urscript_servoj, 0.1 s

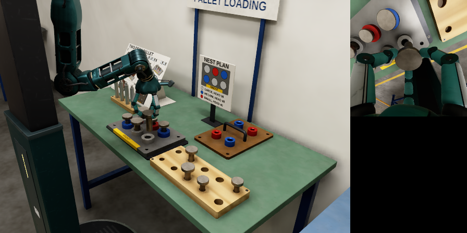R joints 44 -14 129 37 -97 121, 289 -111 984, -1 -1 -100, -90 -43 1, 49, tips 0 -33 152, 29 17 152, -28 16 152. Torso joints 841. Base. Camera -387 -977 1511, 62 65 -45, 73 -68 1
servoj([0.7633, -0.2495, 2.2583, 0.6407, -1.6889, 2.1185])
rq_move(170)
set_thumb([0.000, -0.033, 0.152])
set_index([0.029, 0.017, 0.152])
set_middle([-0.028, 0.016, 0.152])
set_torso([0.841])
set_base([0.000, 0.000, 0.0000])

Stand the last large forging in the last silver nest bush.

servoj([0.7259, -0.2797, 2.2045, 0.6404, -1.6160, 2.0747])
rq_move(196)
set_thumb([0.000, -0.011, 0.143])
set_index([0.001, 0.001, 0.138])
set_middle([-0.002, 0.001, 0.139])
set_base([0.000, 0.000, 0.0003])
